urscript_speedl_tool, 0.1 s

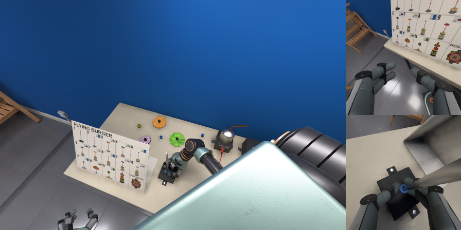R -25 806 238, -54 80 -26, -67 -22 71, 8, tips 0 -14 145, 12 9 145, -12 14 147. L -343 653 39, -36 69 63, 93 27 24, 32, tips 0 25 146, 12 -24 147, -12 -24 147. Base. Head -30 52. Camera 1700, 0 79 62, 100 0 0

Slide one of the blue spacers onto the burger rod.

speedl(in_tool([0.000, 0.000, 0.000, 0.00, 0.00, 0.00]), a=5) # right
rq_move(244) # right
set_thumb([0.000, -0.011, 0.003]) # right
set_index([0.000, 0.000, 0.000]) # right
set_middle([0.000, 0.030, 0.020]) # right
speedl(in_tool([0.000, 0.000, 0.000, 0.00, 0.00, 0.00]), a=5) # left
rq_move(190) # left
set_thumb([0.000, 0.000, 0.000]) # left
set_index([0.000, 0.000, 0.000]) # left
set_middle([0.000, 0.000, 0.000]) # left
set_base([0.000, 0.000, 0.00])
set_head([0.00, 0.00])
